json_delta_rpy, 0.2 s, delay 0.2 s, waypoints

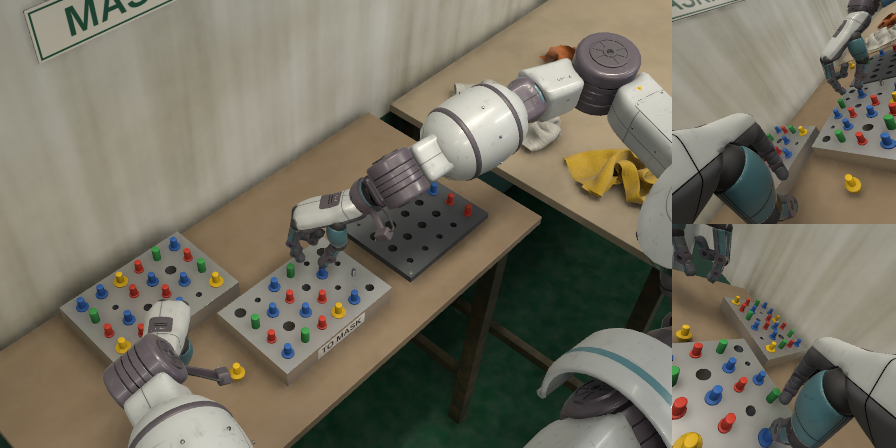R 712 254 910, 9 8 -99, 75 65 13, 11, tips 21 36 153, 23 79 155, 9 55 92. L 649 567 944, 20 -12 -97, -84 49 -23, 11, tips 21 -36 153, 23 -80 155, 9 -54 93. Base. Camera -91 840 2031, 54 -43 -72, -61 -79 1

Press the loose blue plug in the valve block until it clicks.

{"right": {"position": {"x": -1.1, "y": -0.7, "z": -21.9}, "rotation": {"roll": 0.1, "pitch": -0.2, "yaw": 0.0}, "thumb": {"thumb_x": 0.1, "thumb_y": -0.4, "thumb_z": 0.0}, "middle": {"middle_x": 0.0, "middle_y": -0.2, "middle_z": 0.0}}, "left": {"position": {"x": -0.2, "y": -0.2, "z": 0.1}, "thumb": {"thumb_x": 0.2, "thumb_y": 0.1, "thumb_z": -0.1}, "index": {"index_x": -0.2, "index_y": -0.5, "index_z": -0.1}, "middle": {"middle_x": -0.5, "middle_y": 0.4, "middle_z": 0.1}}, "base": {"forward": 0.5, "left": -0.4, "turn_left": 0.0}}
